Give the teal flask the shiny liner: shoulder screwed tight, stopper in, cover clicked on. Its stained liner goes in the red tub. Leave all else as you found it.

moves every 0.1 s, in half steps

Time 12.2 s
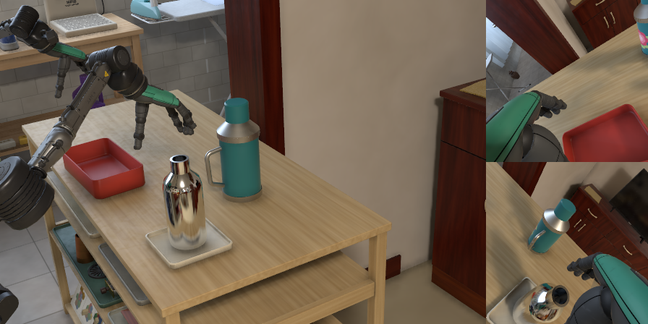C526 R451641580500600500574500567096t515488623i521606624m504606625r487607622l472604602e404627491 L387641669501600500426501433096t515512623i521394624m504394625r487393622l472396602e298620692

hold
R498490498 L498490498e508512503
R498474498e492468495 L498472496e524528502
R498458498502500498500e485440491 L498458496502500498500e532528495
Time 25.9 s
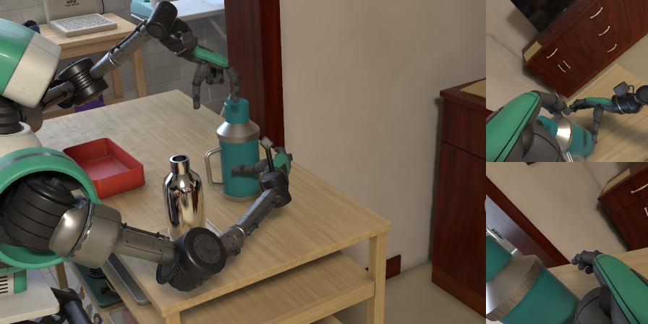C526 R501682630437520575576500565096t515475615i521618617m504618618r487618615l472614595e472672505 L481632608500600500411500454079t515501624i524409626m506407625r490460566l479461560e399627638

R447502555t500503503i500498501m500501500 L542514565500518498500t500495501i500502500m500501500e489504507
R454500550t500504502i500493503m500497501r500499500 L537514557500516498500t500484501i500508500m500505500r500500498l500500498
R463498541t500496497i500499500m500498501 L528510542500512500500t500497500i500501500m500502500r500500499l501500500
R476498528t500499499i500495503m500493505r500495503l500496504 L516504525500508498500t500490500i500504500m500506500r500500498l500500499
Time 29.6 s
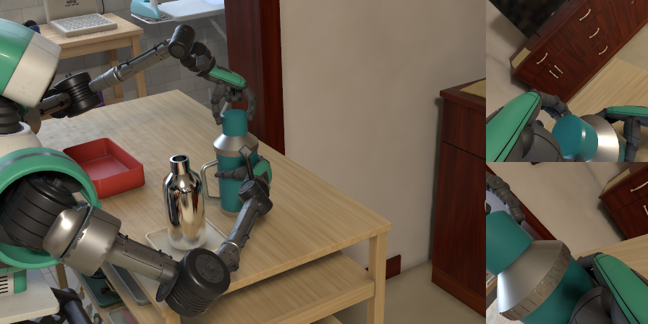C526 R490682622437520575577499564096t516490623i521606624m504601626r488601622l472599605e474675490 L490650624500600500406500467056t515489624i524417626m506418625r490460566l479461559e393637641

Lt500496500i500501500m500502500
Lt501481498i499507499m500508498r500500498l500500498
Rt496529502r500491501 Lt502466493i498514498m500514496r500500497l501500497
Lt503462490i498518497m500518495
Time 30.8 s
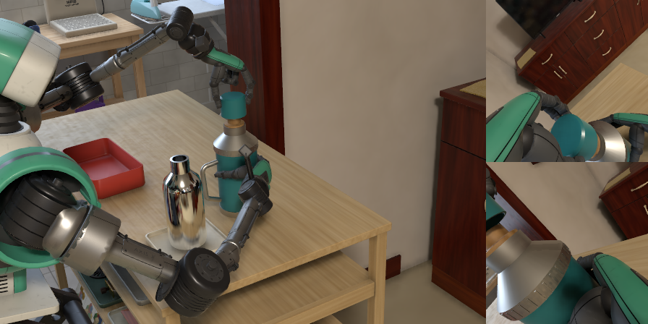C526 R490682622437520575577499564096t515490623i521606624m504601626r488601622l472599605e474675491 L490637624500600500407500463053t515486625i524418626m506420625r490459558l478459552e396630640

L495454531500494500500t503461488r500499499l500499498
L491482553500494500500
L485512578500494500500
L484534592500494500500r499499499
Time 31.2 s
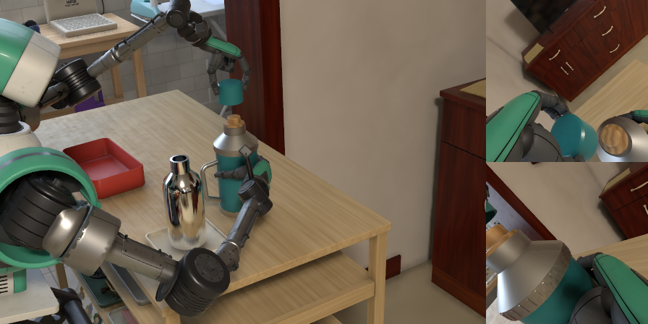C526 R490682622437520575577499564096t515490623i521606624m504601626r488601622l472599605e474675491 L487636637500600500409500459053t515486624i524418626m506419625r490459557l478458551e394629641

L484548596500492500500
L484560592500492500500
L486568588500492500500
L485572584500492500500e465524511
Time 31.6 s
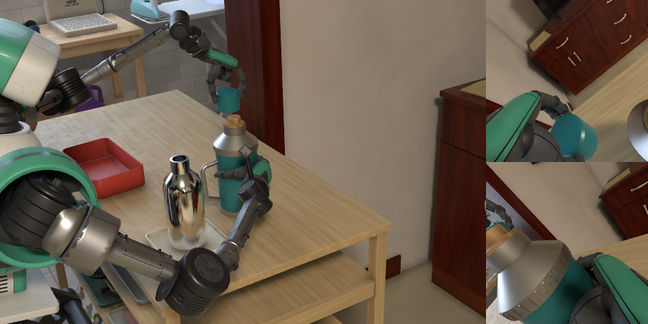C526 R490682622437520575577499564096t515490623i521606624m504601626r488601622l472599605e474675491 L484649657500600500411499454053t515486624i524418626m506419625r490458556l478458551e387635644

L487576579500492498500e469522511
L487580575502492498500
L488586569502492500500
L490588565500492500500
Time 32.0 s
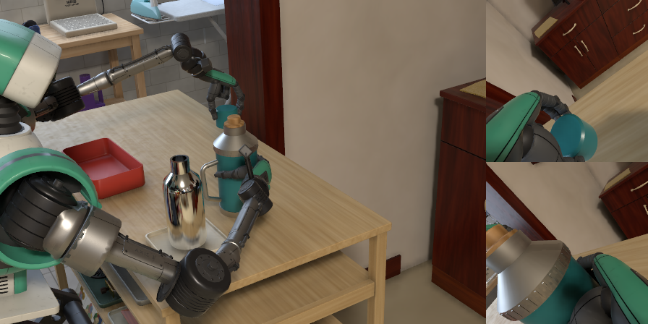C526 R490682622437520575577499564096t515490623i521606624m504601626r488601622l472599605e475675490 L482667673500600500414500449053t515486624i524418626m506419625r490458556l478458551e381640645

Ri500475505m500486501r501490502 L491592559500492500500
L490596551500492498500
L494600541502492498500
L495600531502492500500
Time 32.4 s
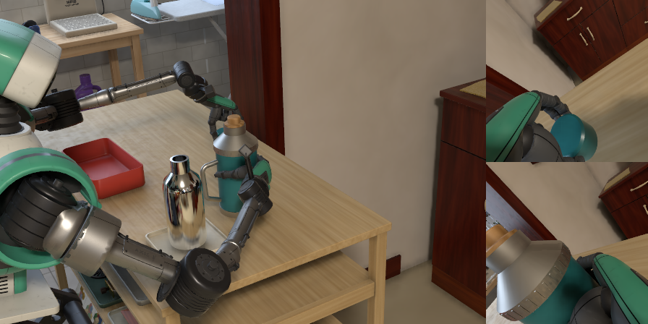C526 R490682622437520575577500564096t515490623i522606624m504601627r488601622l472599605e475675490 L480689684500600500417500444053t515486624i524418626m506419625r490458556l478458551e380647645

L498592518500494500500e501524492
L499574508500496498500
L498550502
L500530500t501478496i499512499m500511498
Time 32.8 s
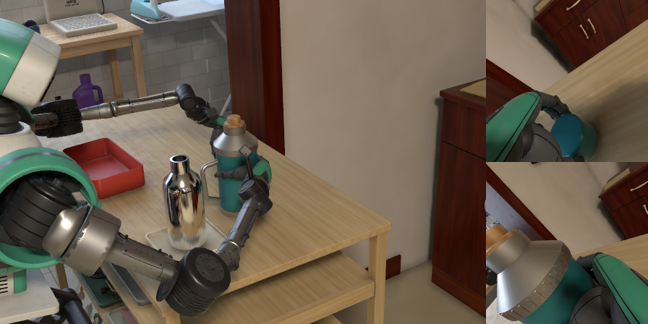C526 R490682622437520575577500564096t515490623i522606624m504601627r488601622l472599605e475674490 L480702685500600500418500442053t515486624i524418626m506419625r490458556l478458551e380652643

L500512500t500498500i500501500m500501500
L500504500t500501500i500499500m500499500
L500504500500500502500t500501500i500498500m500498500
Rt497528502m500486500r500491502 Lt500501500i500498500m500498500
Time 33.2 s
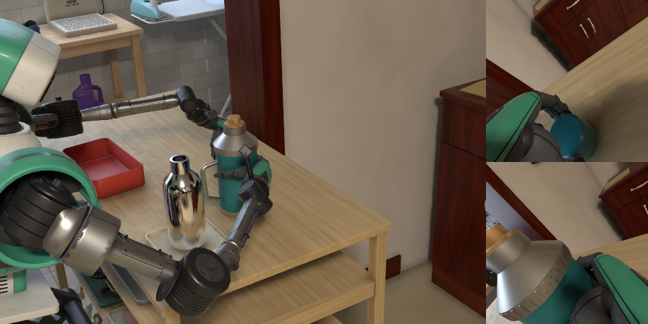C526 R490682622437520575577500564096t515490623i522606624m504601627r488601622l472599605e474675490 L480704686500600500418500442057t515489624i524416626m505418625r490458556l478458551e380653643

Lt500501500i500497500m500498500
Lt500502500m500497500
L500490500t500508500i500493500m500493500r500500503l500501503
L500470500500504500500t500508500i500493500m501492500r500501504
L500450498500506500500i499496500m501496500r501503505l501502506
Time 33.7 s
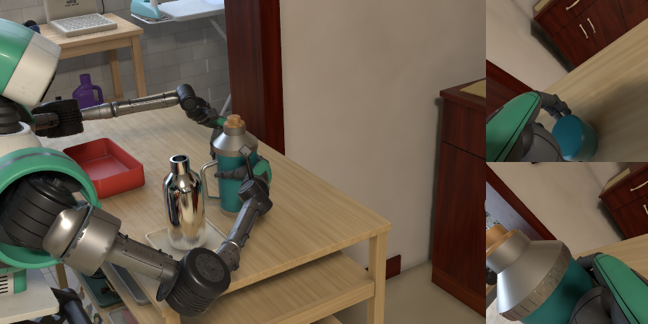C526 R490682622437520575577499564096t516490623i522606624m505601626r488601623l472599605e475674490 L480701685500600500418500443071t515496624i524409626m506410625r490458559l478459553e380652643

L501438492500508500500t500502500i499500500r500501505l501501503
Rr500492501 L504428480500512500500i500502500r500500504
L506422459500512500500t500499500r500499503l500500502
L509420441500514500500r500500502
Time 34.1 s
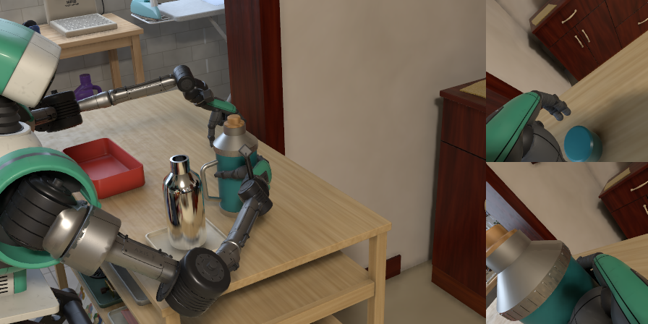C526 R490682622437520575577499564096t516490623i522606624m505601626r488601623l472599605e475674490 L481686681500600500414500450073t515498624i524410626m506409625r490460564l478460556e379648645

L512424433498514500500r500500502e499474506
L512426429498514500500t500495500i500504500m500505500l501501502
L511428425500514502500t500490500i500509500m500511500
L513428423500514502500t500488500i500511500m500512500
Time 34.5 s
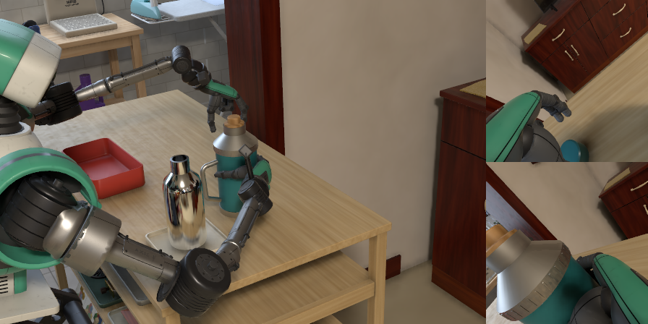C526 R490682622437520575577500564096t515490623i522606624m505601626r488601623l472599605e475675490 L483670665500600501409500459064t515493624i524414626m506414625r490460566l479461559e380643645

L515430420498514500500t500494500i500506500m500506500
L515432420498514500500t500491499i499503499m500504499r500500499l500499500
L513436421500516500500t500501500i500502500m500502500r500500501
L515436418500516500500t500497500i500504500m500503500r500500501
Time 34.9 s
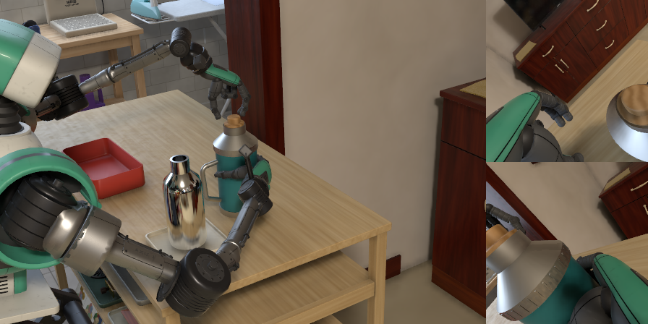C526 R490682622437520575577500564096t516490623i522606624m505601626r488601623l472599605e475675490 L486655648500600500405501469046t515483624i523421625m506422625r490460566l479461559e385639644

L515438416500514502500t501488499i500508500m500507499r500500499l500500499e535470489
L515444418498512502500t500499500i500501500m500501500r500500499l500500501
L513452425498512500500t500501500i500499500l500500501
L511468439500510500500i500498500r500500501
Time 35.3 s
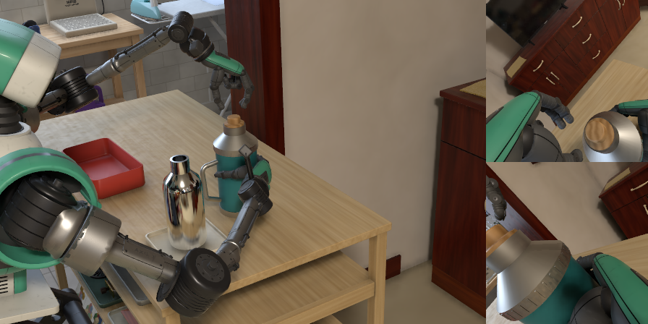C526 R490682622437520575577499564096t516490623i522606624m505601626r488601623l472599605e475675490 L489644632500600500403500477038t516479624i524426625m506426625r490460565l479461559e392633642

L506486457500508500500
L504498476
hold
hold
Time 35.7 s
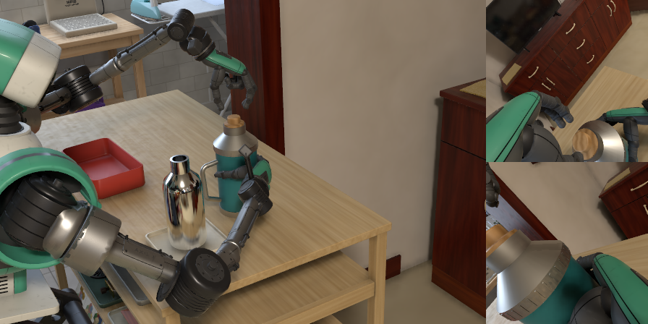C526 R490682622437520575577500564096t516490623i522606624m505601626r488601623l472599605e475675490 L490641624500600500402500482043t515482624i524424625m506424625r490460566l478461560e395632640

hold
hold
L498516500
L496532500t500497500i500503500m500503500
L496538500t500491500i500508500m500508500
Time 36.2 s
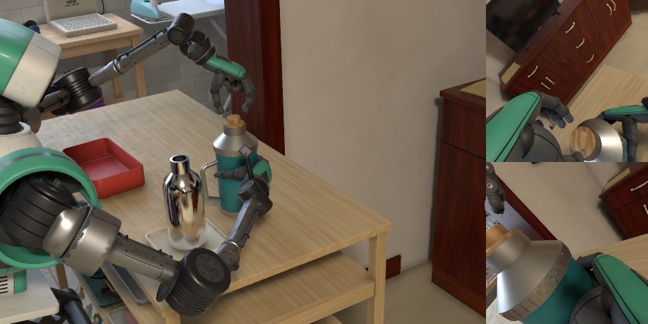C526 R490682622437520575577500564096t516490623i522606624m505601626r488601623l472599605e475675490 L490645624500600500402500482042t515482624i524425625m506425625r490460566l478461560e394634641

L498532500t500488500i500512500m500512500
L498520500t500489500i500511500m500512500
Lt500498500i500502500m500501500l500500499
Rt498529502i499476505m500487501 Lt500494498i499502498m500501498r500500498l501500498
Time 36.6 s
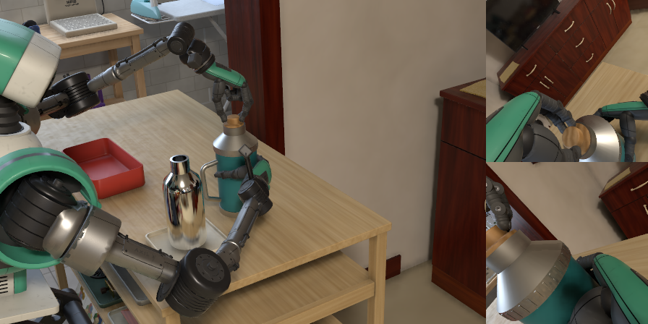C526 R490682622437520575577499564096t515490623i522606624m505601626r488601623l472599605e475675490 L489649624500600500402500482025t515474625i524434626m506434626r490460566l478461560e392637641

Lt501488496i499504498m500503497r500500497l501500497
Lt501487496i499506498m500505497
Li499507499m500506499r500500497l501500497
L500498500r500500497
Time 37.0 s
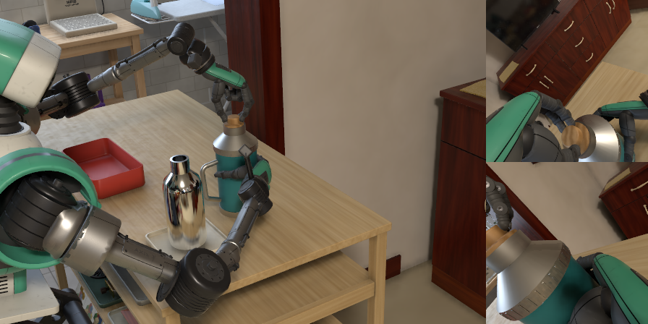C526 R490682622437520575577499564096t516490623i522606624m505601627r488601623l472599605e475675490 L489649624500600500402500482024t515472624i524433625m507433624r490460563l479461557e392637641

L500486500500502500500l500500498
L500472500500504500500m499506498r500500497l500500498
L500458500500506500500
L498450504500508500500r500499497l500499498
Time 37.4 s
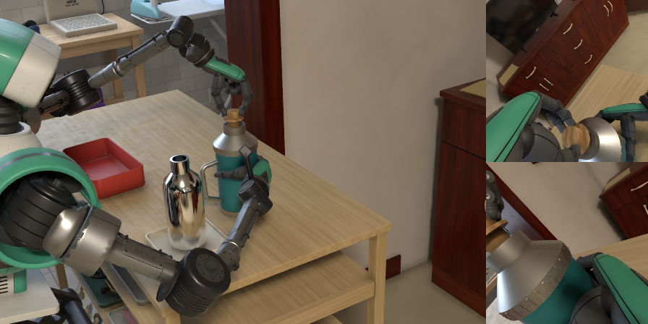C526 R490682622437520575577499564096t516490623i522606624m505601627r488601623l472599605e475675490 L489645624500600500401500484024t515472624i524433626m506434625r490460560l479460554e394634641

L496454524500510500500
L492468547500510500500e490480505
L488490571500510500500i499507498r500499498l500499498
L486514588500512498500
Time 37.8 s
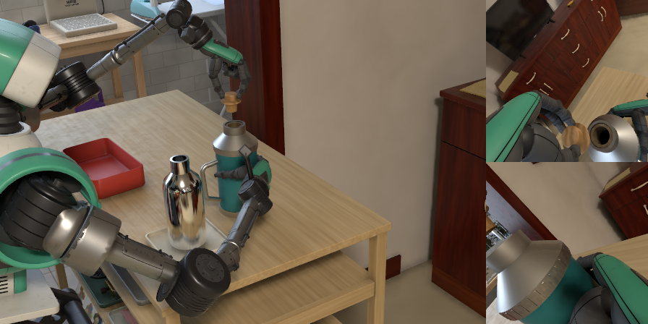C526 R490682622437520575577499564096t516490623i522606624m505601627r488601623l472599605e475675490 L488637633500600500400500492023t515472624i524433626m506434625r490459558l479459552e392631642

L488542587500514498500
L489564577500514500500r499499499
L491580563500514500500
L493588553500514498500
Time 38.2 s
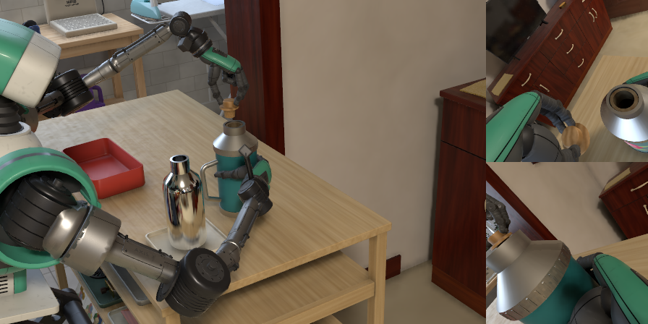C526 R490682622437520575577499564096t516490623i522606624m505601627r488601623l472599605e475675490 L486650650500600500400500503023t515472624i524434625m506434625r490458556l478459551e387637644

L494594541500514498500
L495598533500512500500e482532502
L496602524500512500500
L498602518500514500500
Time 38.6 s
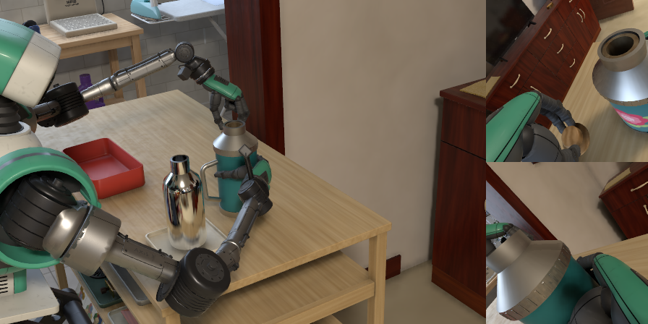C526 R490682622437520575577499564096t516490623i522606624m505601627r488601623l472599605e474675490 L484671657500600500401500513023t515472624i524434625m506434625r490458556l478459551e383645644

L497602512500514500500
L499598508500512498500
L500588504500510498500
L500574502500510500500
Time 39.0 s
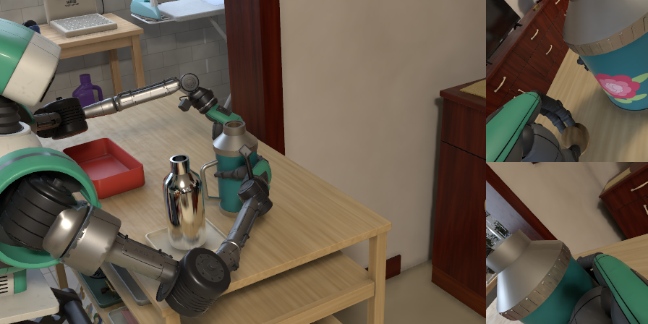C526 R490682622437520575577499564096t516490623i522606624m505601627r488601623l472599605e474675490 L484693659500600500403500523023t515472624i524434625m506434625r490458556l478459551e383653642

L500554500
L500534500t500491498i499505498m500504498r500499500
L500516500t500497500i500502500m500501500
Lt500501500i500499500m500499500r500501500
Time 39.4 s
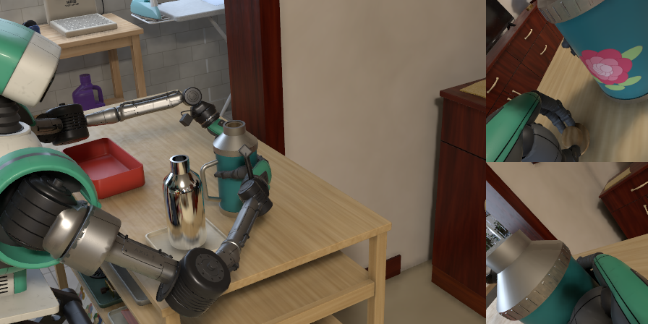C526 R490682622437520575577499564096t516490623i522606624m505601627r488601623l472599605e474675490 L484701659500600500403500525024t515472624i523433625m506434625r490457556l478459551e384656641

Lt500501500i500499500m500499500r500501500
Lt500502500i500498500m500498500
Lm500498500
hold
L500496500500502500500t500502500i500497500m500497500r500500501l500501501
L500484500500506500500t500508500i500492500m500492500r500502503l501502503
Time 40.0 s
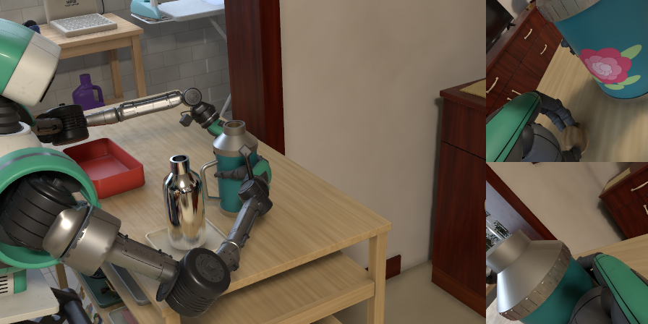C526 R490682622437520575577499564096t516490623i522606624m505601627r488601623l472599605e474675490 L484701659500600500403500526030t515475624i524431626m506431625r490458556l478459551e384656641

L500468500500512500500t500514500i500487500m500487500r500501506l501502505
L500448500500520500500t500515500i500486500m500486500r500501504e514472505
L500430498500528500500r500500503
L500418498500534500500r500500502l500500502
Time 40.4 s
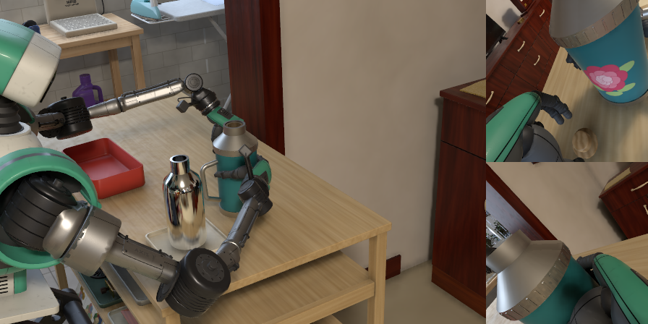C526 R490682622437520575577499564096t516490623i522606624m505601627r488601623l472599605e475675490 L484691659500600500408500539060t515491624i524415626m506416625r490460562l479461556e387651641

L501410494500536500500m501499500r500500502
L501410490500536500500r500500502l500500502
L503410488500536500500r500500502l500500502
L503412484500536500500r500500502
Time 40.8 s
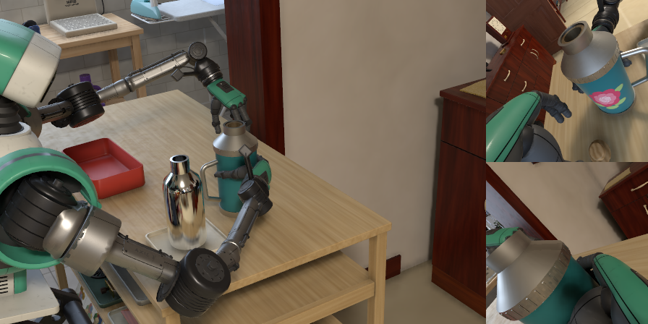C526 R490682622437520575577499564096t516490623i522606624m505601627r488601623l472599605e475675490 L484671658500600500422500562063t515492624i524414626m507415625r490460564l478461558e396641639

L504412478502536500500r500500502
L505416469502536500500
L507420461500536502500l501500501
L508426451500536502500
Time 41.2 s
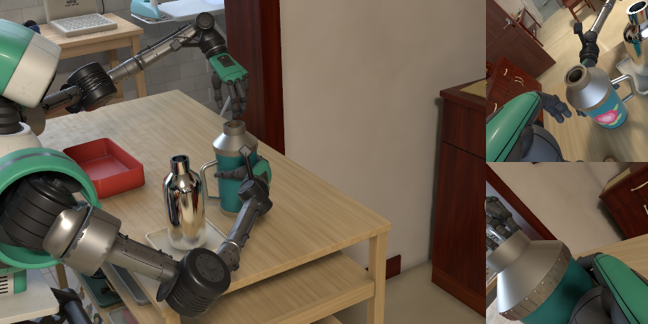C526 R490682622437520575577499564096t516490623i522606624m505601627r488601623l472599605e475675490 L485655652501600500439500579063t515492624i524414626m507415625r490460566l478461559e407627632

L509436441500536500500
L510454429500536500500
L511472421500536502500
Rt497529502i499474505m500487500 L513494423500534502500
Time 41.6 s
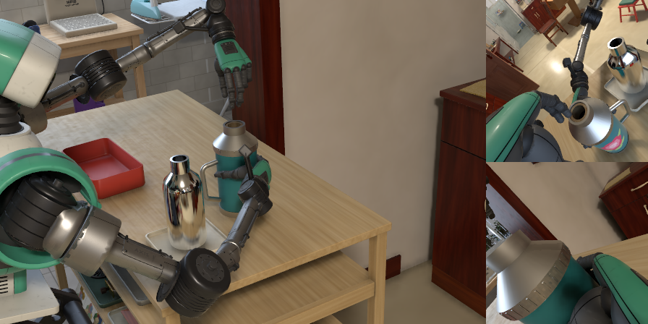C526 R490682622437520575577499564096t516490623i522606624m505601627r488601623l472599605e475675490 L488643636500600500466500594063t515492624i524414626m507415625r490460566l479461560e415619623

L512510429500532500500
L507518447500524500500
L505520469500516500500
L501514488
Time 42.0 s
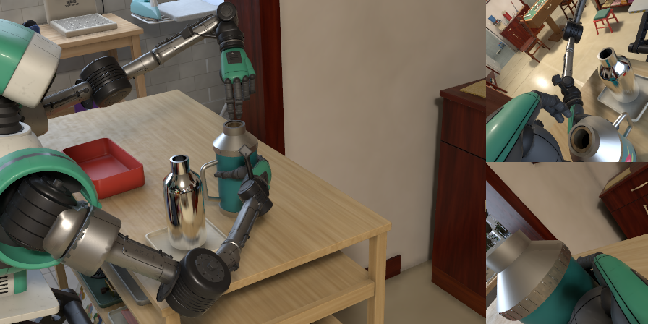C526 R490682622437520575577499564096t516490623i522606624m505601627r488601623l472599605e475675490 L490646624500600501485500599063t515492624i524414626m507415625r490460566l479461560e417623620

L500504496
hold
hold
L500518502e493506509
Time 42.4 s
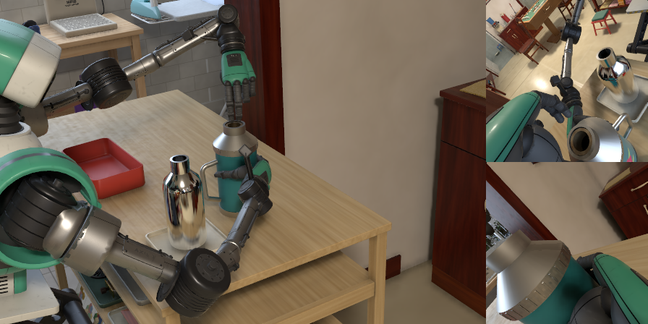C526 R490682622437520575577499564096t516490623i522606624m505601627r488601623l472599605e475675490 L490646624500600500485500599063t515492624i524414626m507415625r490460566l479461560e417624621

L500536504t500496500i500502500m500503500
L498542504t500490500i500508500m500508500
L498538502t500487500i500512500m500512500
L500522502t500488500i500512500m500512500
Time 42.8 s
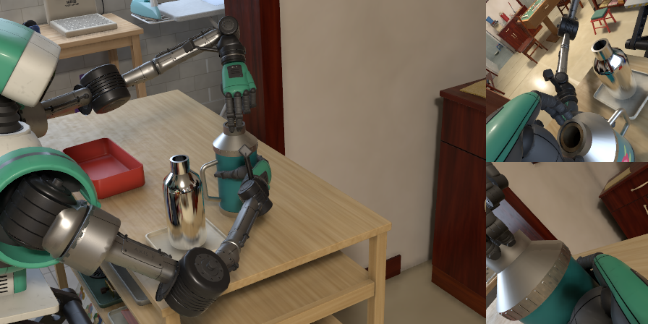C526 R490682622437520575577499564096t516490623i522606624m505601627r488601623l472599605e474674491 L489654624500600500485500599050t515485624i524420626m507420625r490460566l479461560e415628623

L500508502500502500500t501496500i499502500m500503500
Lt502481496i499508498m499509497r500500497l500500498
Lt503467491i498515497m499515495l500500497
Lt503464489i498518496m499518494r500500497
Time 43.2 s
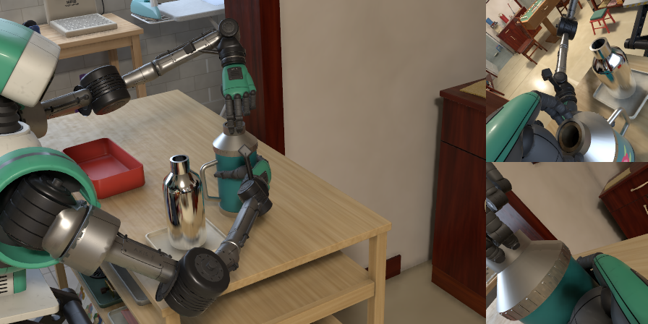C526 R490682622437520575577499564096t516490623i522606624m505601627r488601623l472599605e474674491 L489655624500600500486500599047t516482624i524421625m506421625r490460564l479461558e416629623

Lt503463488i498521496m500521494r500500497l501500497
Lt502463488r500500497
L500504502500498500500r500500497l501499498
L500504502500494500500m499521494r500500497l500500498
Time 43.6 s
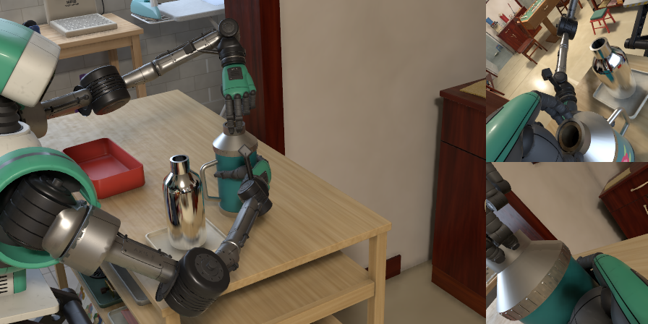C526 R490682622437520575577499564096t516490623i522606624m505601627r488601623l472599605e474674491 L489654624500600500485500599046t516482624i524421625m507421625r490460561l479461555e415629624

L500504502500482502500
L500504502500466502500r500499497l500500498
L500504502498446500500
L500504502498430500500t508463488l500499498
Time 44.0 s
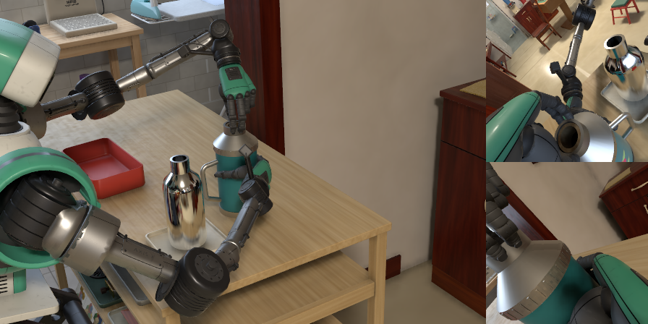C526 R490682622437520575576499565096t516490623i521606624m505601627r488601623l472599605e474675491 L489654624500600500463500593045t509482624i525423625m507420625r490459558l479460553e409635630

L500506504500414500500e426538553
L500506504500402500500t513463488r499499499l500499499
L500506502500396502500
L500508500500396502500
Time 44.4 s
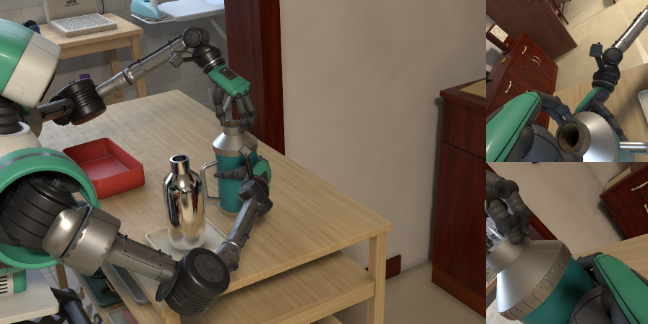C526 R490682622437520575576499565096t516490623i522606624m505601627r488601623l472599605e474675491 L489654624500600501412499548046t515482624i524422625m506421625r490459557l478459551e395641639

L500508500500398500500t505462488r500498499l500499499
L498508500500398500500
L500508500500398502500
L500510500500398502500t502471492i498515497m500515496
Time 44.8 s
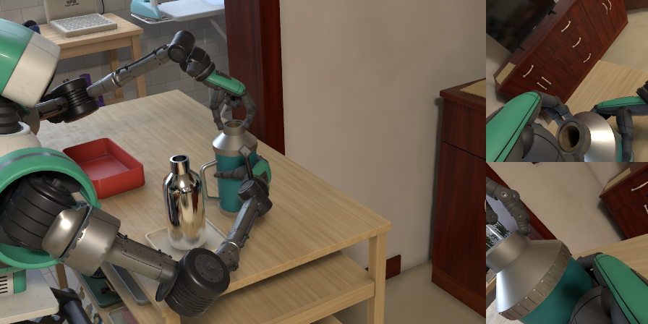C526 R490682622437520575576499565096t516490623i522606624m505601627r488601623l472599605e474675491 L489654624500600500403500475046t516482624i524422625m506422625r490457556l478458550e392640641

L502510500500398502500t501490498i499505499m500505499
L502508500500398502500t500499500i500501500m500501500r500501500e557482469
L502508500502398502500t500499500i500501500m500501500e565476460
L502508500502398502500t500491500i499503500m500503500r500503510l501503509e566454456
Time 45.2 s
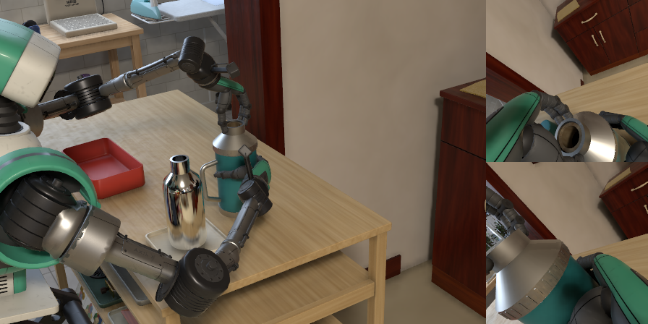C526 R490682622437520575576499565096t516490623i522606624m505601627r488601623l472599605e474675491 L489654623501600499446500416049t516485624i525421625m506421625r490458556l478458550e403636635

L502504498502398502500t501479497i499508500m500508499r500502508l501502507e558424455
L502500500502398502500t503467492i498514498m500514496r500500504l501501504e549388445
L500500502500398502500t505460487i498520496m499520494r500500497l501499498e552382427
L501498506500404502500t504471492i498515497m500515496r500500498l500500498e549408415
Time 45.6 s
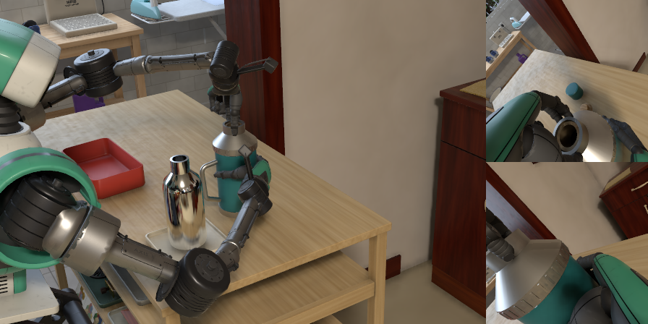C526 R490682622437520575576499565096t516490623i522606624m505601627r488601623l472599605e474675491 L490655623500600499519499402046t515481624i525421625m506421625r490459562l479460556e414615623

L501496506502440500500t501490499i499505500m500505500r500501501l500500501e529448441
Lt500501500i500498500m500499500
Lt500501500i500497500m500498500r500500502e500490496
L498498502500510500500t500501500i500497500m500497500
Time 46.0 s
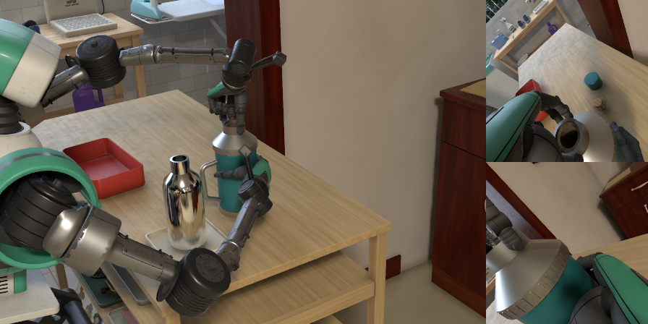C526 R490682622437520575576499565096t516490623i522606624m505601627r488601623l472599605e474675491 L490655623500600500544500410049t514484625i525421625m506420626r490460563l479460557e418608615

L500498500500548500500t500501500i500497500m500497500e466466525
L498500502500590500500t500506500i500495500m500494500e436454552
L494502503498608502500t500507499i499497500m500497500r500500502l500500501
L494502501498612500500t500506499l500500502
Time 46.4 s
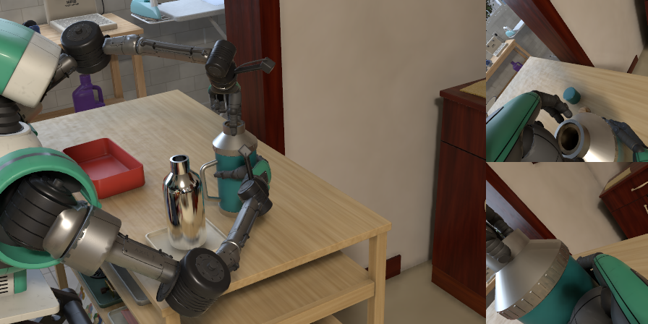C526 R490682622437520575576499564096t516490623i522606624m505601627r488601623l472599605e474674491 L490655624500600500491500400061t514490625i524415625m506414625r490460564l479460557e406602624

L498502500498612500500t501502500r500500502
L498498500500612500500t501499500
L498500500500614498500e422528553
L498500500498612498500t500499500
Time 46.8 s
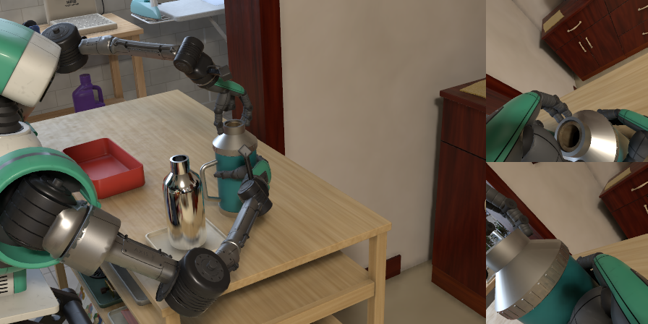C526 R490682622437520575576499564096t516490623i522606624m505601627r488601623l472599605e474675491 L489655624499600500420499440062t515492624i524415625m506415625r490460566l479460559e389606638

L500498500498606498500
L502498502498602498500
L502498502498600498500e493538513
L502496502498598496500e516544505
